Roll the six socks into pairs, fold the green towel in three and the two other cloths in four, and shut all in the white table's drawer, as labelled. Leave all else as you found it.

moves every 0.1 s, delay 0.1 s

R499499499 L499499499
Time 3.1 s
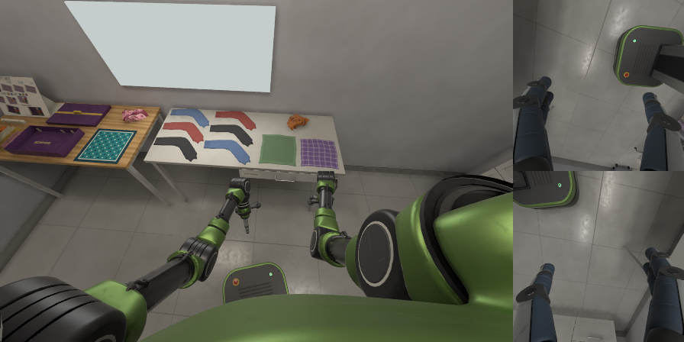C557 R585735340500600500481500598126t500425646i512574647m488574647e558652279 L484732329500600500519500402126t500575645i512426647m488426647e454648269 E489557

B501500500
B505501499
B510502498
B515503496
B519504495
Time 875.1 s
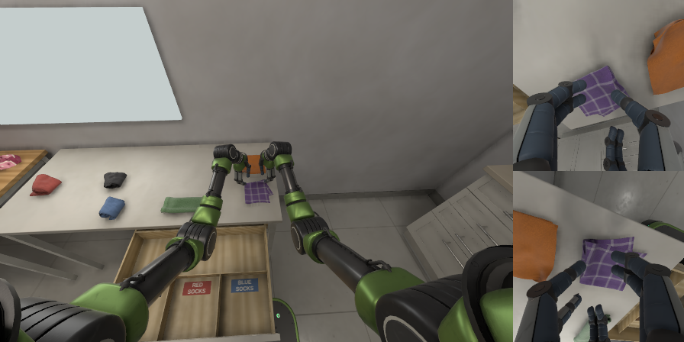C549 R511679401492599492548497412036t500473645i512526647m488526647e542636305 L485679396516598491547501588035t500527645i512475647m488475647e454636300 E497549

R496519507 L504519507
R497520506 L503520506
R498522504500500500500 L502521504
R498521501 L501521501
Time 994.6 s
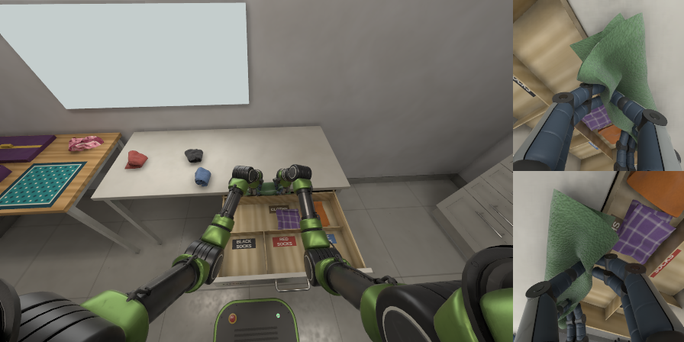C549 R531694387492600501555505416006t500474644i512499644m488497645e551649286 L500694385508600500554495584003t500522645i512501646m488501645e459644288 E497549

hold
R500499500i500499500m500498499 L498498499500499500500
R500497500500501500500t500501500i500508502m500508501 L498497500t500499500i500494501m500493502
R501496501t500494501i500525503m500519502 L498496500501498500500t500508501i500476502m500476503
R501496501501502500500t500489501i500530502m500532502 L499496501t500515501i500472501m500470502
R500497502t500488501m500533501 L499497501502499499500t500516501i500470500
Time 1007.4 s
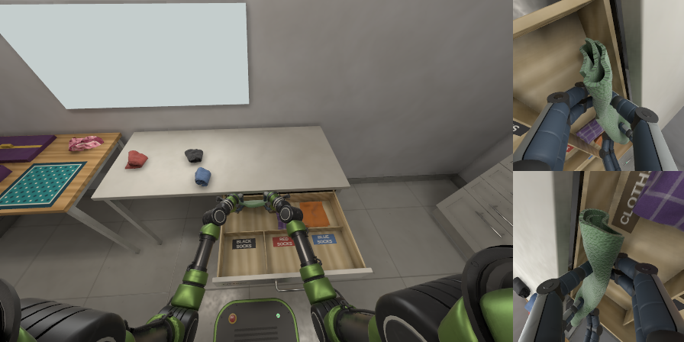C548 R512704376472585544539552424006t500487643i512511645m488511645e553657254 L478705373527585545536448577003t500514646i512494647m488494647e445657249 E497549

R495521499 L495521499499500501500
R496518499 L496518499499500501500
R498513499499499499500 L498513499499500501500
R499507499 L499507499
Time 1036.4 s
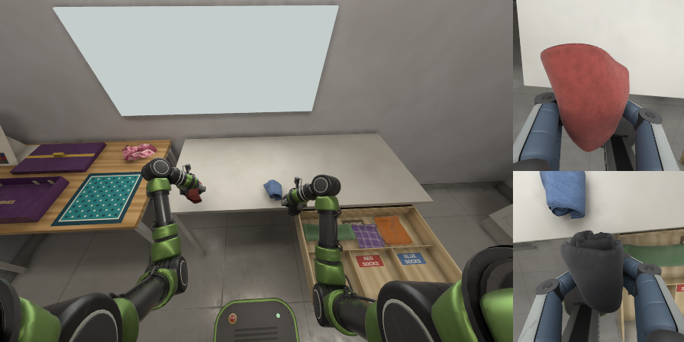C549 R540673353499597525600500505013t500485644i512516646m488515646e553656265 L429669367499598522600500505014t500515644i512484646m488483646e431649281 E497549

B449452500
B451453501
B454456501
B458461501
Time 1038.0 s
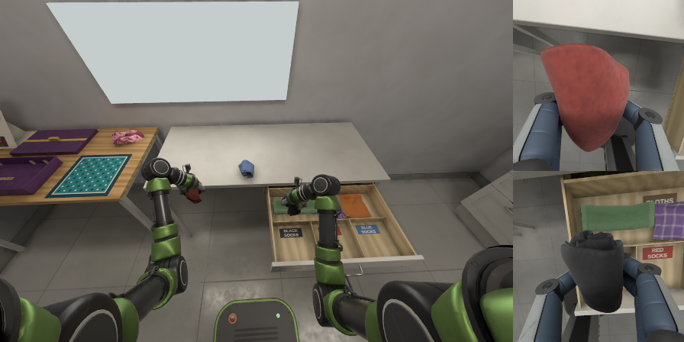C548 R540673354499597525600500505013t500485644i512516646m488515646e555656263 L429669368499598522600500505014t500515644i512484646m488483646e433649279 E497549

hold
hold
hold
hold
hold
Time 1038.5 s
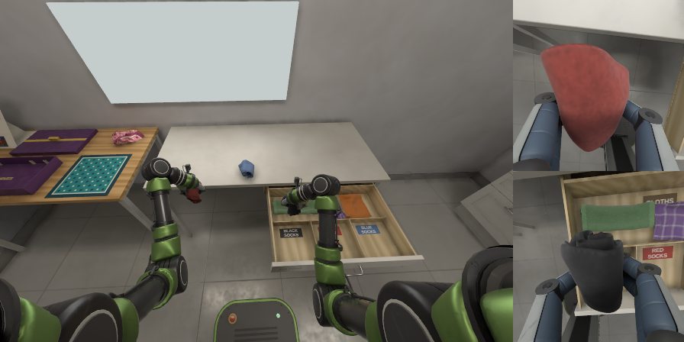C549 R540673354499597525600500505013t500485644i512516646m488515646e555656263 L429669368499598522600500505014t500515644i512484646m488483646e433649278 E497549

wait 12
R502502494
R503506489
R506511482
R507514478
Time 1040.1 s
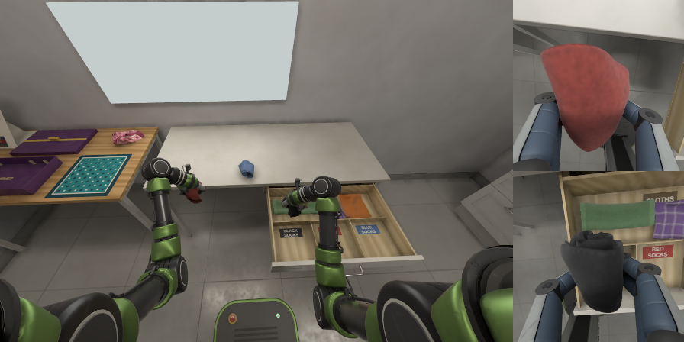C549 R541675351499597524600500505013t500485644i512516646m488515646e555657260 L429669368499598522600500505014t500515644i512484646m488483646e434649278 E497549

R508516476
R507518476
R507520478
R506522479
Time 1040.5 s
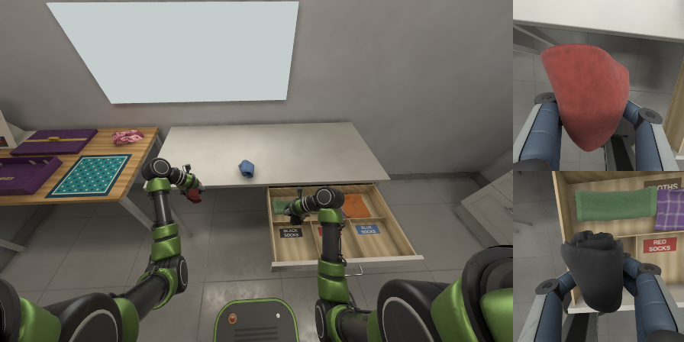C549 R543680345499597525600500505013t500485644i512516646m488515646e555657253 L429669368499598522600500505014t500515644i512484646m488483646e433649279 E497549

R506523481
R506524482
R505526484
R504527486499501500500
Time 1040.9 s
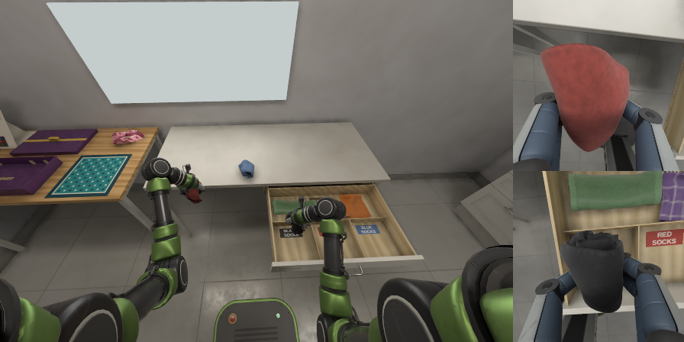C549 R545688339499597525600500505013t500485644i512516646m488515646e554658244 L429669368499598522600500505014t500515644i512484646m488483646e433649279 E497549

R504528488
R504528490498500500500
R503528492497500500500
R503529492496500500500
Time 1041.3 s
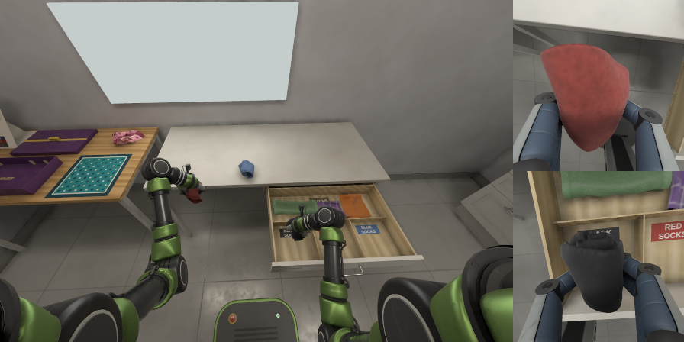C548 R546697335499597523600500504013t500485644i512516646m488515646e553657239 L429669368499598522600500505014t500515644i512484646m488483646e433649279 E497549

R502530493496500500500
R502530494497500500500
R501529496497500500500
R501529496497500500500
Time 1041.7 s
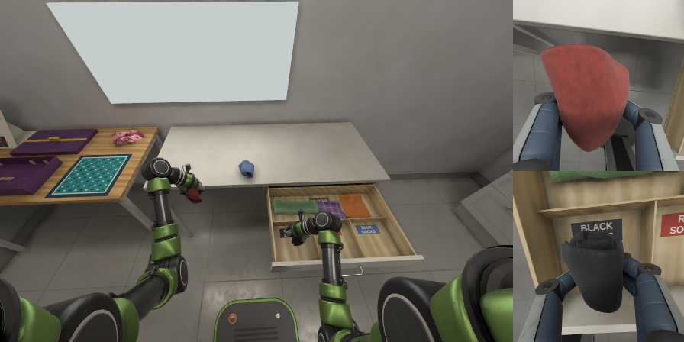C549 R547707333499598519600500504013t500485644i512516646m488515646e553657238 L429669368499598522600500505014t500515644i512484646m488483646e433649279 E497549

R501529497497500500500
R500530497
R500530498498500499500
R500529498498500499500
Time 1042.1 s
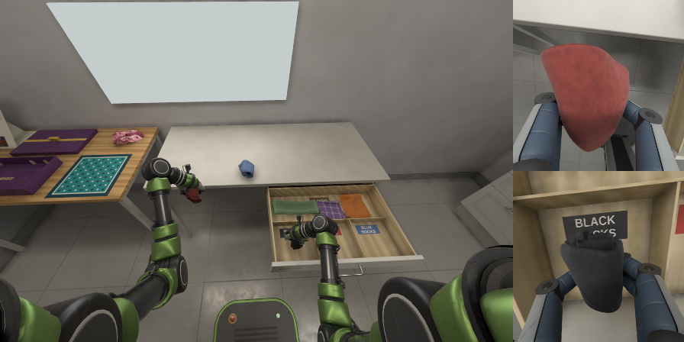C549 R547719332499599515600500504013t500485644i512516646m488515646e553657239 L429669368499598522600500505014t500515644i512484646m488483646e433649279 E497549

R501524499498500500500
R501517499
R501509500
R500504499
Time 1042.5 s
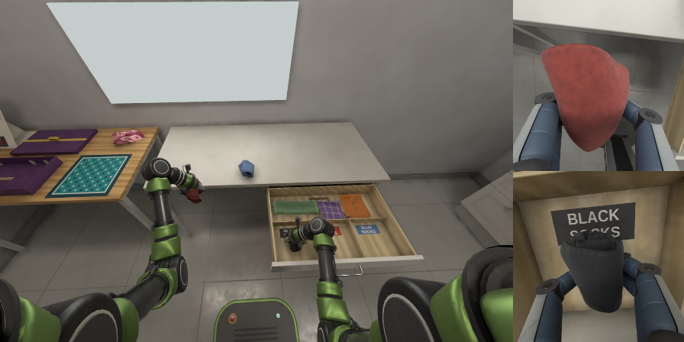C549 R547725332499599513600500504013t500485644i512516646m488515646e553657240 L429669368499598522600500505014t500515644i512484646m488483646e433649279 E497549

hold
hold
R500500499t500504499
R501500500t500492503i500508502m500509503
R502501500t500467505i500532504m500533504
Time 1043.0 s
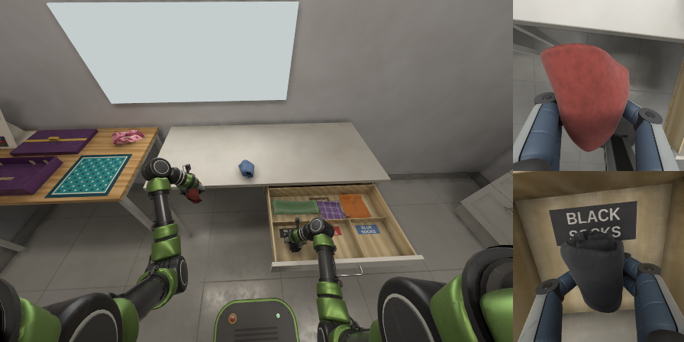C548 R547726332499599513600500504016t500484645i512517647m488517646e554657241 L429669368499598522600500505014t500515644i512484646m488483646e433649279 E497549

Rt500456502i500542502m500547501
Rt500456498i500538499m500541498
Rt500473496i500526496m500530495
Rt500488497m500512497
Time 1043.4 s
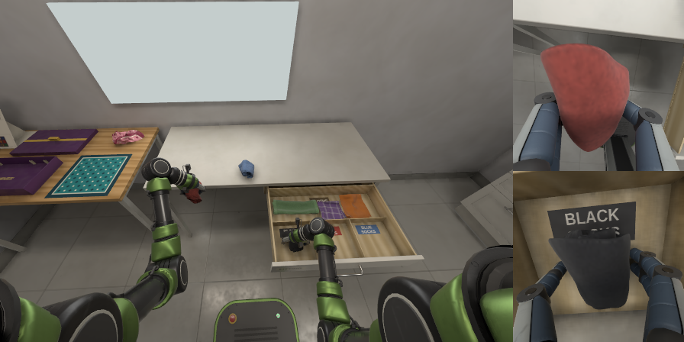C548 R548726332499599513600500504108t500436647i512560649m488563648e554658241 L429669368499598522600500505014t500515644i512484646m488483646e433649279 E497549

Rm500504499
hold
Rm500499500
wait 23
R500490499
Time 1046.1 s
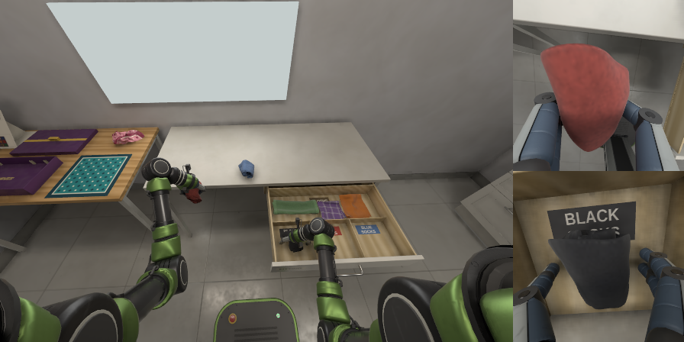C548 R548726332499599513600500504116t500433645i512566647m488566646e553658241 L429669368499598522600500505014t500515644i512484646m488483646e433649279 E497549

R500479499501500500500
R500465500502500500500
R500457501503500500500
R500452503503500500500
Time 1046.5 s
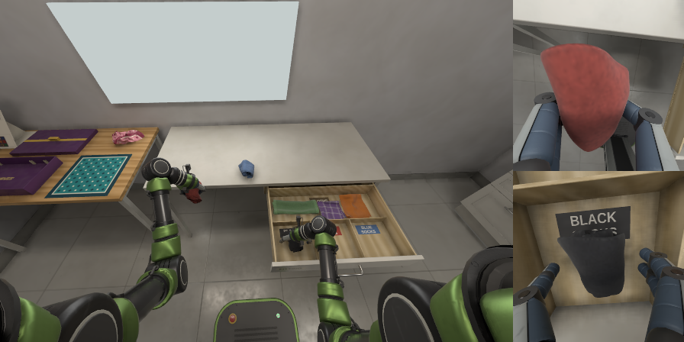C548 R548717332499599515600500504116t500433645i512566647m488566646e553657239 L429669368499598522600500505014t500515644i512484646m488483646e433649279 E497549

R499451505504500500500
R496451510505500500500
R494453514506500500500
R492454519506500500500
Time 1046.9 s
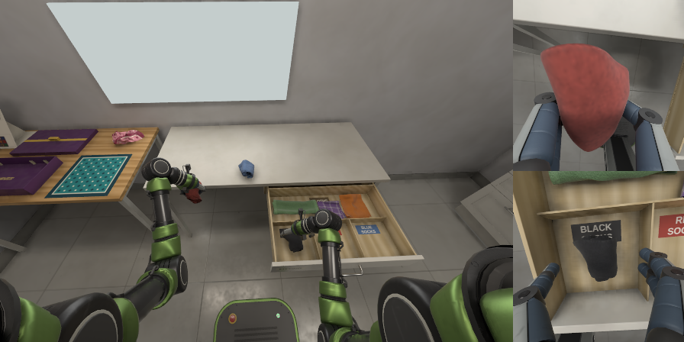C548 R547703335499598519600500504116t500433645i512566647m488566646e553657239 L429669368499598522600500505014t500515644i512484646m488483646e433649279 E497549

R490456522506500501500
R488459525505500501500
R486462528505500501500
R483466530504500500500
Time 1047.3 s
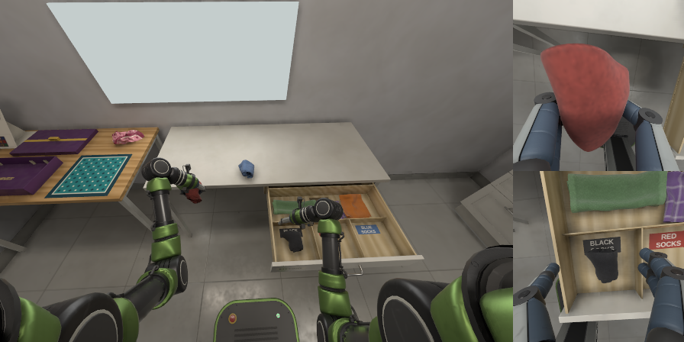C548 R543689342499597526600500504116t500433645i512566647m488566646e554658244 L429669368499598522600500505014t500515644i512484646m488483646e433649279 E497549

R479469532503500500500
R475473533503500500500
R472476534
R470479534
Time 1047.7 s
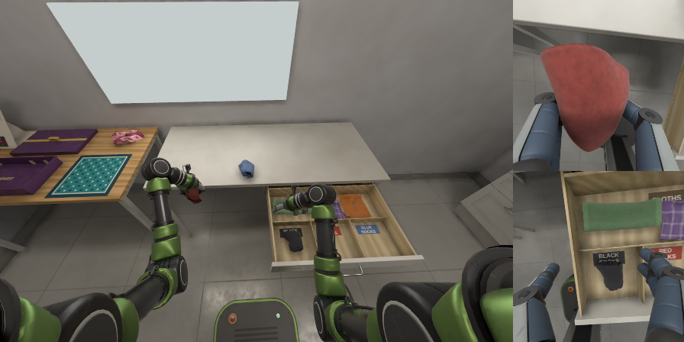C549 R536679353499596529600500504116t500433645i512566647m488566646e554657256 L429669368499598522600500505014t500515644i512484646m488483646e433649279 E497549

R469481535502500500500
R469483535
R468484534502501501500
R468485534
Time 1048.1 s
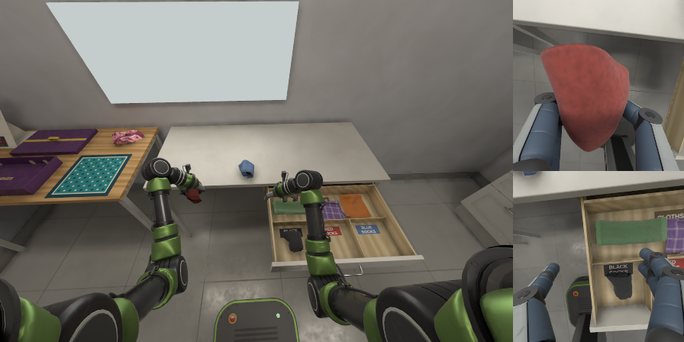C549 R525672366499595531600499504116t500433645i512566647m488566646e552654272 L429669368499598522600500505014t500515644i512484646m488483646e434649278 E497549

R467486535
R468487535502500500500
R467488536
R468489536
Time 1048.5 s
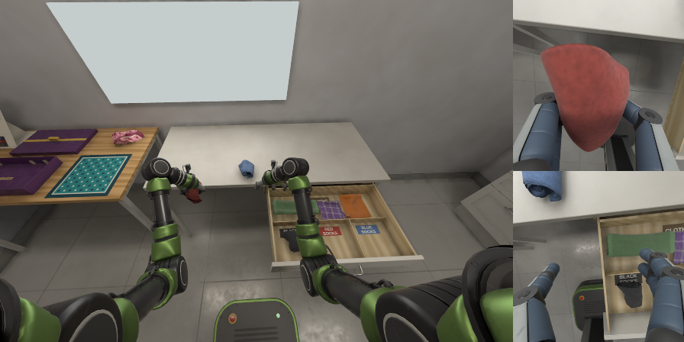C549 R515668377499595532600500503116t500433645i512566647m488566646e548651281 L429669368499598522600500505014t500515644i512484646m488483646e434649278 E497549

R469490537
R470490538
R471491539
R472491539
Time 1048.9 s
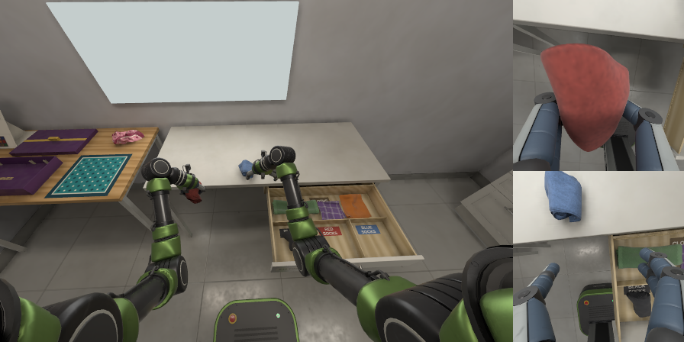C549 R505665390499595532600499503116t500433645i512566647m488566646e543645292 L429669368499598522600500505014t500515644i512484646m488483646e434649278 E497549

R473492540
R473492540
R473493540
R474494541
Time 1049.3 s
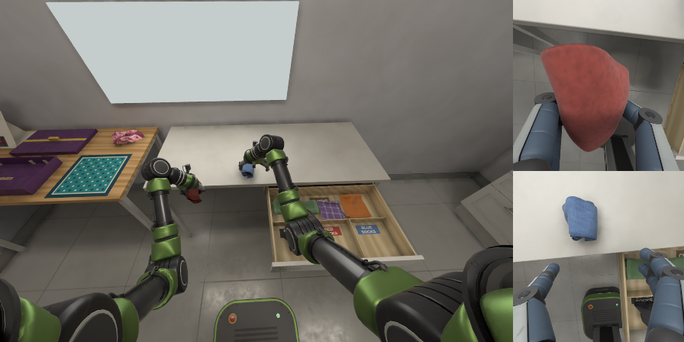C549 R496663403499595532600499503116t500433645i512566647m488566646e538635305 L429669368499598522600500505014t500515644i512484646m488483646e434649278 E497549

R475495540
R479496533
R485496524
R492497513
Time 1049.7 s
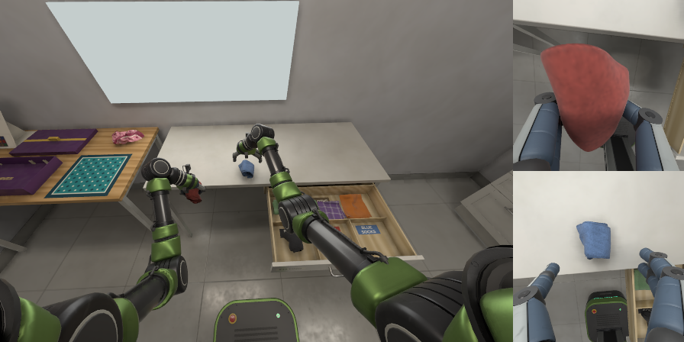C549 R487662417500595532600499503116t500433645i512566647m488566646e531620318 L429669367499598522600500505014t500515644i512484646m488483646e434649278 E497549

hold
hold
hold
hold
hold
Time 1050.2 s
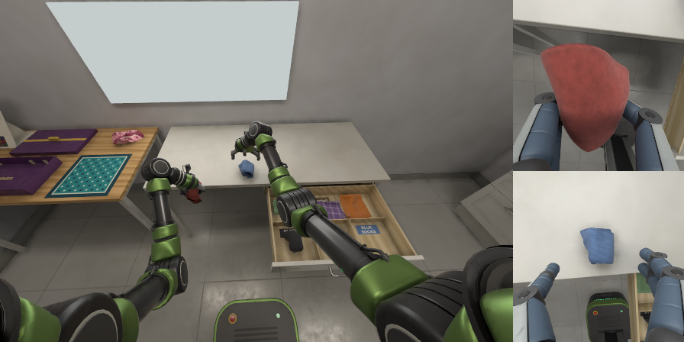C549 R486662419499595533600500504116t500433645i512566647m488566646e531618319 L429669367499598522600500505014t500515644i512484646m488483646e434649278 E497549

hold
R502499499
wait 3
R502500499
R501504499e500502502 L501504499e500504502
R501512499e500510502 L501511499e500512502
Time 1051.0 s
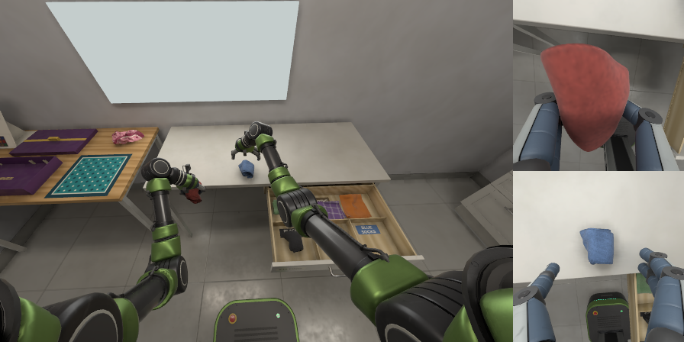C549 R486662419499595533600500504116t500433645i512566647m488566646e531618319 L429669367499598522600500505014t500515644i512484646m488483646e434650278 E497549

R501521498e500519501 L501521499e500521501
R501529498e500524501 L501529499e500526500
R501531499e500526501 L500532499e500527500
R501531499e500526501 L500531499e500527500
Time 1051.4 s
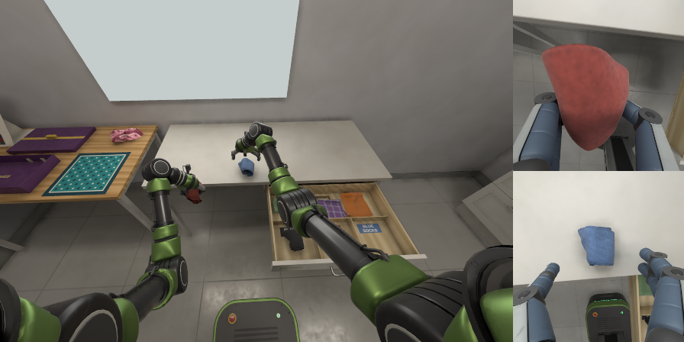C549 R486663419499595532600500504116t500433645i512566647m488566646e531620319 L429670367499598522600500505014t500515644i512484646m488483646e434651278 E497549

R501528499e500525502 L500528499e500527501
R501526498e500525502 L501526499e500527502
R501522498e500525502 L501522499e499526503
R501514499e500519502 L501514499e499520504
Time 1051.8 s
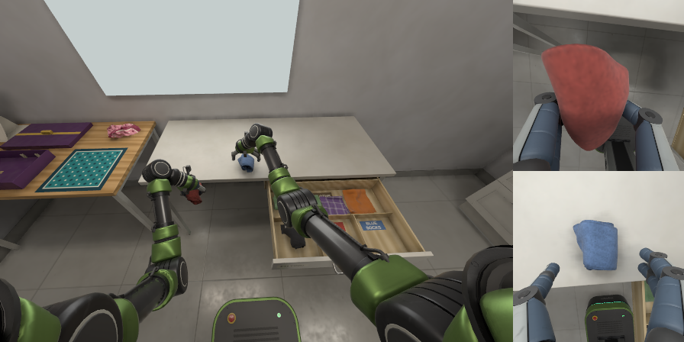C549 R486663419499595533600500504116t500433645i512566647m488566646e531618319 L429671367499598522600500505014t500515644i512484646m488483646e434650277 E497549

hold
hold
L501499499
hold
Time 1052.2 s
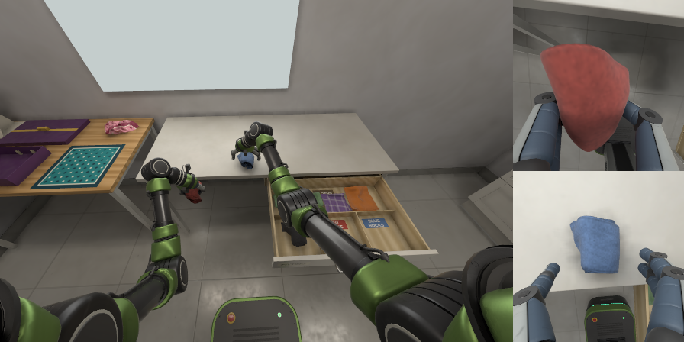C549 R486662419499595533600500504116t500433645i512566647m488566646e531618319 L429669367499598522600500505014t500515644i512484646m488483646e434649278 E497549

hold
R500502501501501500500t500502500i500499500m500498500
R500504503502501501500t500505500i500490500m500494500
R500508506504501501500t500505500i500496500
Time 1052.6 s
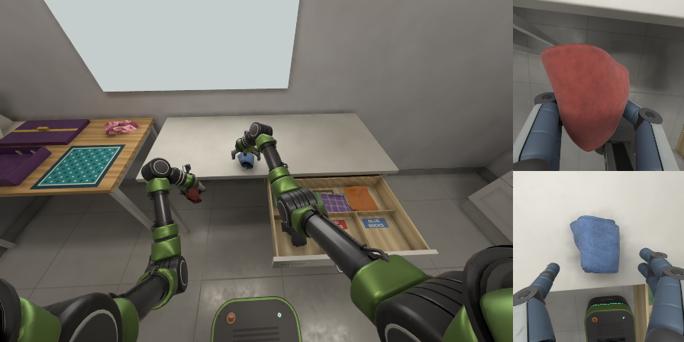C549 R486662419499595533600500503115t500433645i512566647m488565646e531618319 L429669368499598522600500505014t500515644i512484646m488483646e434649278 E497549

R501510508505501501500t500505500i500496500m500495500
R501513509505501500500t500505500i500497500m500495500
R501513508504501500500t500503500i500497500m500497500
R500514507t500506501i500494501m500495501
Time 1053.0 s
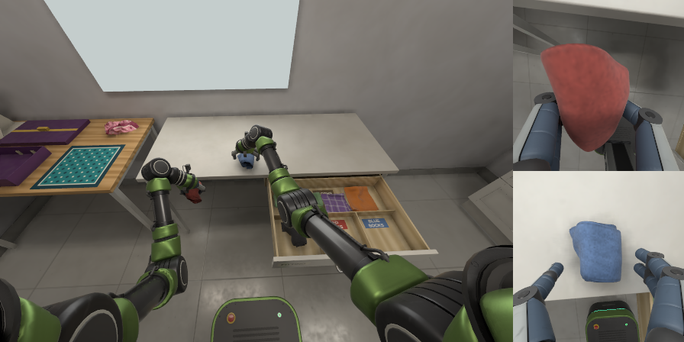C549 R486665422499593537600500502102t500440645i512560647m488559646e531618319 L429669368499598522600500505014t500515644i512484646m488483646e434649278 E497549

R500515506t500501500i500499500m500498500
R501515506t500505500i500498500m500496500
R501515505t500499500i500501500m500501500
R501512503t500499500
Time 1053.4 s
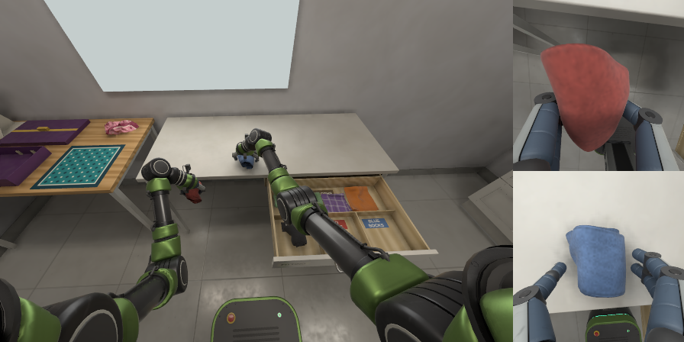C549 R486670425499592539600500502094t500444646i512556647m488555647e531616321 L429669368499598522600500505014t500515644i512484646m488483646e434649278 E497549

R501509501i500501500
hold
hold
R501500498
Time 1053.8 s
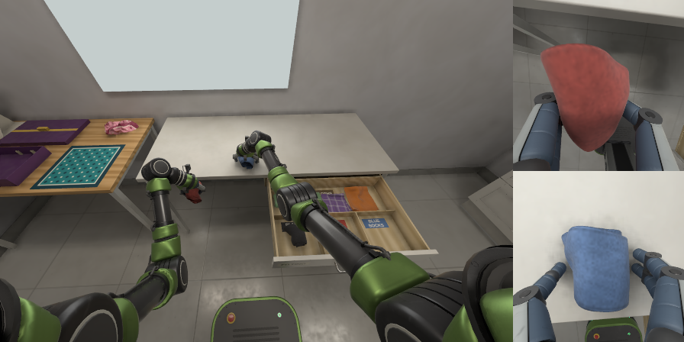C549 R486674426499592539600500502096t500443646i512557647m488556647e530614322 L429669367499598522600500505014t500515644i512484646m488483646e434649278 E497549

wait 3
Rt500504500i500497500m500496500
hold
Rt500504500i500497500m500496500
Rt500504500i500497500m500496500
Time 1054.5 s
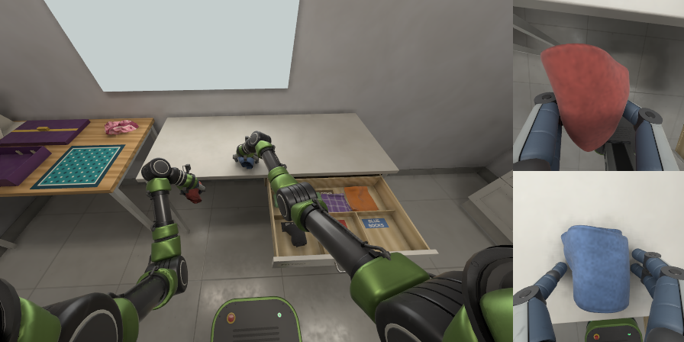C549 R486674426499592539600500502092t500446646i512555647m488554647e530614322 L429669367499598522600500505014t500515644i512484646m488483646e434649278 E497549

Rt500504500i500497500m500495500
Rt500504500i500496500
Rt500504500m500495500
Rt500504500i500496500m500495500
Rt500504500i500496500m500495500
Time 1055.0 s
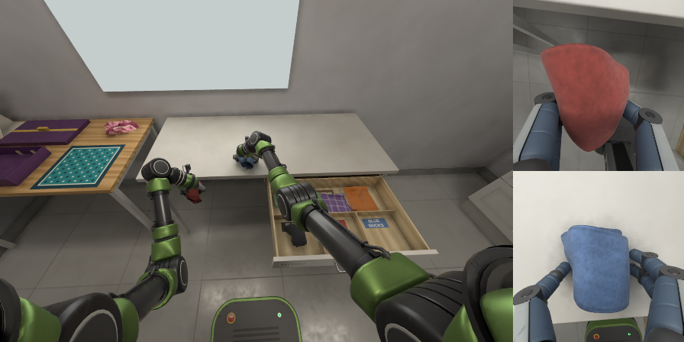C549 R486674426499592539600500502080t500451646i512550647m488548647e530614322 L429669368499598522600500505014t500515644i512484646m488483646e434649278 E497549

Rt500504500m500495500
Rt500504500i500496500m500495500
Rt500505500i500496500m500495500
Rt500505500i500496500m500495500
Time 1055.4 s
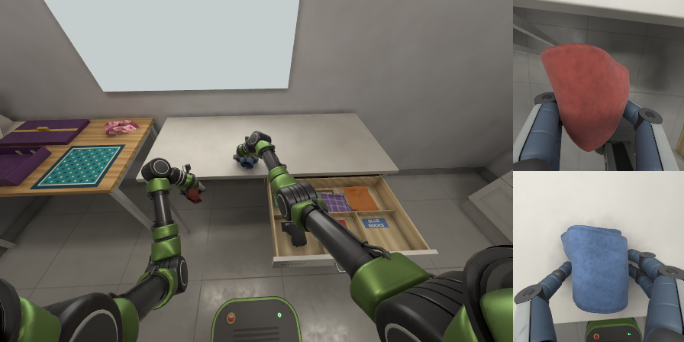C549 R486674426499592539600500502073t500455646i512547647m488544647e530614322 L429669368499598522600500505014t500515644i512484646m488483646e434649278 E497549

Rt500505500i500496500m500495500
Rt500505500i500496500m500495500
Rt500505500i500496500m500495500
Rt500505500i500495500m500495500
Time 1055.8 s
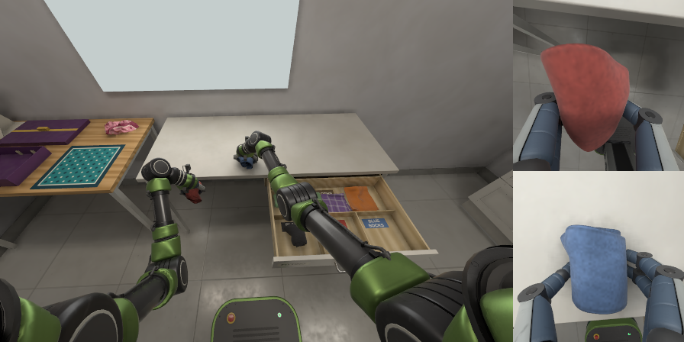C549 R486674426499592539600500502062t500461646i512543647m488539647e530614322 L429669368499598522600500505014t500515644i512484646m488483646e434649278 E497549

Rt500505500i500495500m500495500
Rt500505500i500495500m500495500
Rt500505500i500495500m500495500
Rt500506500i500495500m500495500
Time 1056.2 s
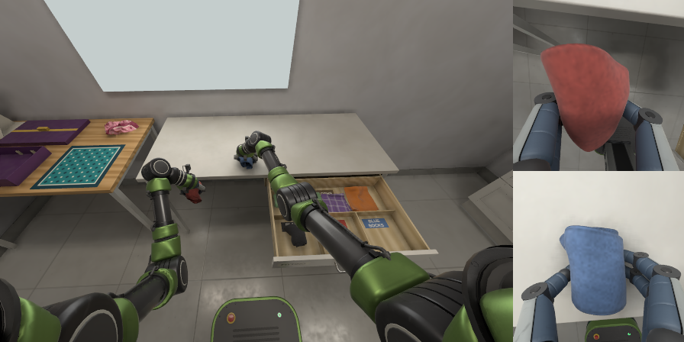C549 R486674426499592539600500502051t500467646i512537647m488534647e530614322 L429669368499598522600500505014t500515644i512484646m488483646e434649278 E497549

Rt500506500i500494500m500495500
Rt500506500i500494500m500495500
Rt500506500i500494500m500495500
Rt500506500i500494500m500495500
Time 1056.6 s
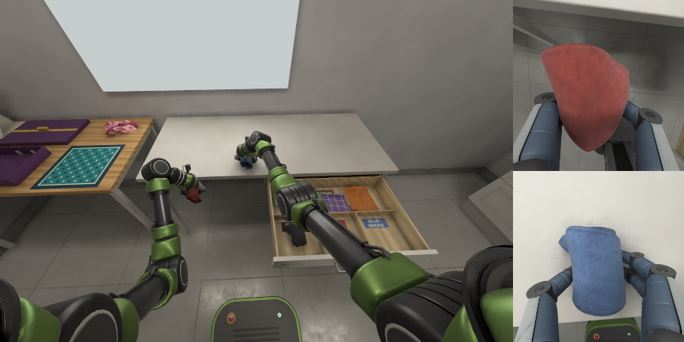C549 R486674426499592539600500502040t500474646i512531647m488529647e530614322 L429669368499598522600500505014t500515644i512484646m488483646e434649278 E497549

Rt500506500i500494500m500494500
Rt500506500i500494500m500494500
Rt500507499i500494499m500494499
Rt500507499i500493499m500494499
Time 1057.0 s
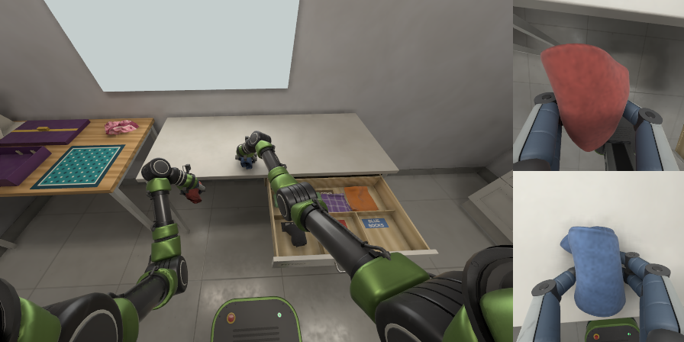C549 R486674426499592539600500502030t500479646i512526647m488525647e530614322 L429669368499598522600500505014t500515644i512484646m488483646e434649278 E497549

Rt500507499i500494499m500494499
Ri500494500m500495500
Rt500506500i500495500m500495500
Rt500501500i500494500m500495500
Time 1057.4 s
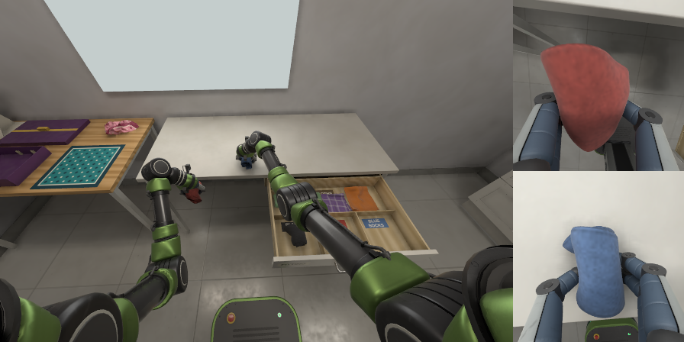C549 R486674426499592539600500502020t500484646i512521647m488521647e530614322 L429669368499598522600500505014t500515644i512484646m488483646e434649278 E497549

Rt500501499i500494499m500494499
Ri500493500m500494500
Ri500493499m500494499
Ri500493499m500494499
Rt500502499i500492499m500493499
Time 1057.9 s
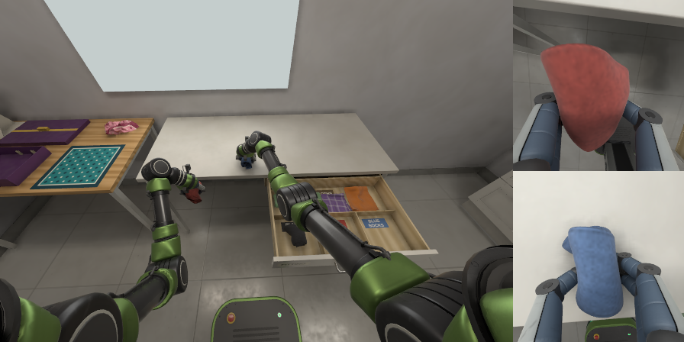C549 R486674426499592539600500502017t500482646i512517648m488517647e530614322 L429669368499598522600500505014t500515644i512484646m488483646e434649278 E497549

hold
Ri500493499m500494499
Rt500502499i500492499m500494499
Ri500497499m500494499
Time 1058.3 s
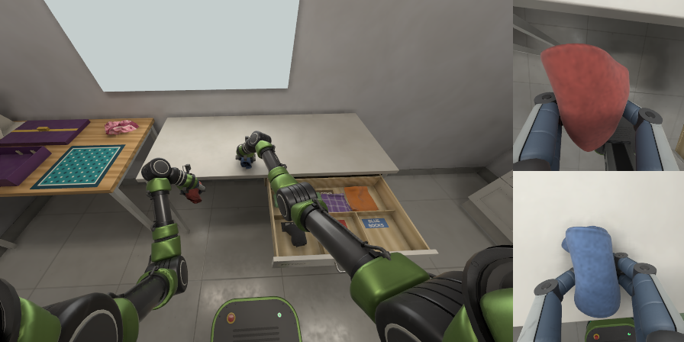C549 R486674426499592539600500502015t500480646i512512648m488512647e530614322 L429669368499598522600500505014t500515644i512484646m488483646e434649278 E497549

Rm500494500
Rt500503499m500494499
Rm500493499
Rt500503499m500492499
hold
Rt500505498i500495498m500496498
Rt500509497i500493497m500494496
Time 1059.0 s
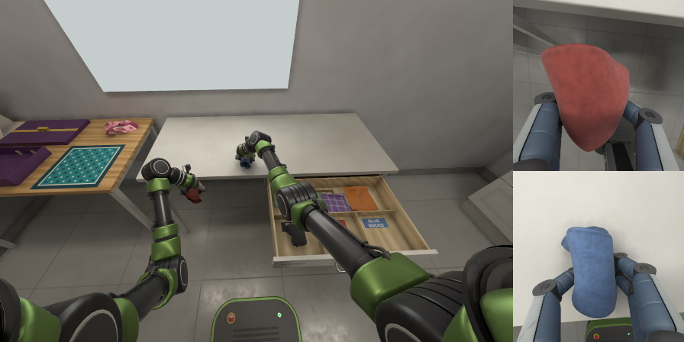C549 R486674426499592539600500502015t500478647i512513648m488509648e530614322 L429669368499598522600500505014t500515644i512484646m488483646e434649278 E497549

Rt500512496i500491497m500492496
hold
Rt500509497i500493498m500493498
Ri500494498m500494498
Rt500506499i500496499m500496499
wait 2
Rt500507498i500495498m500495498
Rt500508498m500494498
Rt500509497i500494497
Ri500494497m500493497
Rt500510496i500493497m500492497
